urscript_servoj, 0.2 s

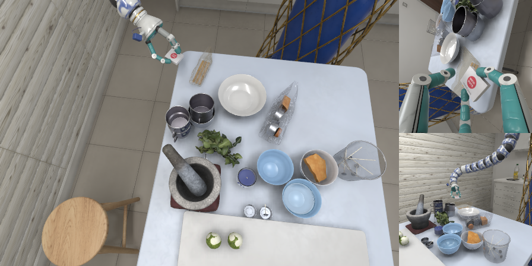R joints -31 10 30 6 96 -38 57, 639 -132 115, -25 80 -55, 16 -52 -84, 47, tips 0 -31 147, 28 15 147, -28 15 147. Torso joints 733. Camera 884 370 761, -19 -29 -94, -80 60 -2
servoj([-0.5497, 0.1708, 0.5188, 0.1084, 1.6673, -0.6630, 0.9907])
rq_move(170)
set_thumb([0.000, -0.031, 0.147])
set_index([0.028, 0.015, 0.147])
set_middle([-0.028, 0.015, 0.147])
set_torso([0.733])

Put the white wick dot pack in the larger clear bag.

servoj([-0.5643, 0.1400, 0.5362, 0.1387, 1.7636, -0.6405, 1.0559])
rq_move(197)
set_index([0.018, 0.013, 0.145])
set_middle([-0.018, 0.015, 0.145])
